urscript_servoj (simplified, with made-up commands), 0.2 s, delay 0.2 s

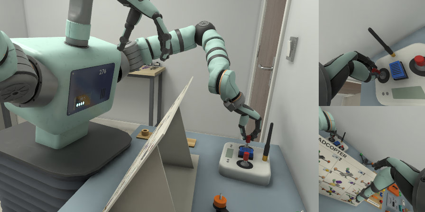R joints 148 74 -78 127 -105 112 -131, 358 -113 357, -8 0 -100, 100 0 -8, 81, tips 13 -10 103, 18 89 104, 3 90 105. L joints 115 64 -109 114 84 -85 138, 564 214 79, 3 0 -100, -87 -50 -3, 6, tips 13 -30 104, 20 -50 105, 5 -48 105. Torso joints 165. Base. Camera 592 -529 402, -40 86 -32, 90 43 4
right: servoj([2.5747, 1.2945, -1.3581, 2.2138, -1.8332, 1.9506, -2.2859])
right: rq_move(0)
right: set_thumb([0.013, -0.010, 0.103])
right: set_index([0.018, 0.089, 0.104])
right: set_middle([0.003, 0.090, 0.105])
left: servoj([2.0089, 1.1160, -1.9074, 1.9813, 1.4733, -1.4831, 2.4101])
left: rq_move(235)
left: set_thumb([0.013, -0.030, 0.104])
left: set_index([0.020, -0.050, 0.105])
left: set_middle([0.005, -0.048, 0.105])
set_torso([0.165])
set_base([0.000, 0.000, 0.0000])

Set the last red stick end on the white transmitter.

left: servoj([2.0062, 1.1134, -1.9094, 1.9821, 1.4675, -1.4855, 2.4166])
left: rq_move(255)
left: set_thumb([0.014, -0.040, 0.101])
left: set_index([0.019, -0.045, 0.103])
left: set_middle([0.005, -0.044, 0.103])
set_base([0.000, 0.000, -0.0001])
